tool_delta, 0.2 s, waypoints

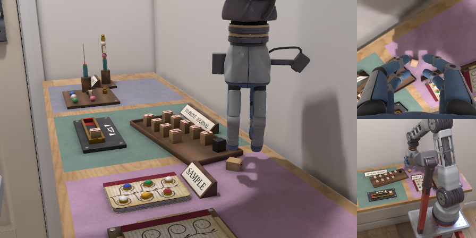R 102 228 616, -1 100 0, -12 0 -99, 28, tips 18 -22 147, 18 22 147, -18 22 147, -18 -22 146. Camera 288, 0 30 95, 100 1 0

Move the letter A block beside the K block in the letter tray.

R508497506500500536501t500500500i500500499m500501500r500500500
